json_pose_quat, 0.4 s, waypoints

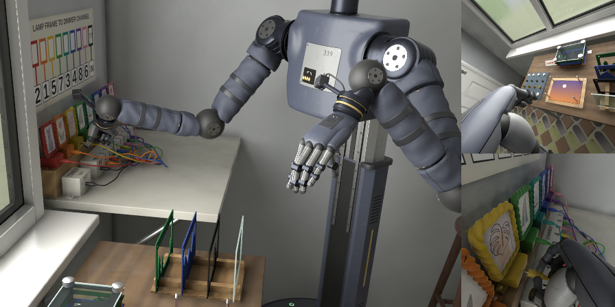R 540 -547 92, 35 -35 -87, -72 -70 -1, 0, tips 18 36 106, 19 56 108, 7 45 63, -10 43 56, -22 42 51. L 422 292 260, 0 0 -100, -100 0 0, 96, tips 15 12 123, 21 -106 124, 4 -106 125, -13 -107 122, -28 -104 102. Base. Camera 1150 934 646, -59 -74 -34, -79 61 5
{"right": {"position": [0.540, -0.547, 0.092], "rotation": [0.095, 0.891, -0.376, 0.235], "gripper": 0.000, "thumb": [0.018, 0.036, 0.106], "index": [0.019, 0.056, 0.108], "middle": [0.007, 0.045, 0.063], "ring": [-0.010, 0.043, 0.056], "little": [-0.022, 0.042, 0.051]}, "left": {"position": [0.422, 0.292, 0.260], "rotation": [0.000, 0.707, -0.707, 0.000], "gripper": 0.096, "thumb": [0.015, 0.012, 0.123], "index": [0.021, -0.106, 0.124], "middle": [0.004, -0.106, 0.125], "ring": [-0.013, -0.107, 0.122], "little": [-0.028, -0.104, 0.102]}, "base": [0.000, 0.000, 0.000]}

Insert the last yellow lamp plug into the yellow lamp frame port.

{"right": {"position": [0.546, -0.550, 0.092], "rotation": [0.103, 0.884, -0.394, 0.231], "thumb": [0.020, 0.052, 0.096], "index": [0.022, 0.039, 0.097], "middle": [0.007, 0.044, 0.063], "little": [-0.021, 0.041, 0.052]}, "base": [0.000, 0.000, 0.001]}
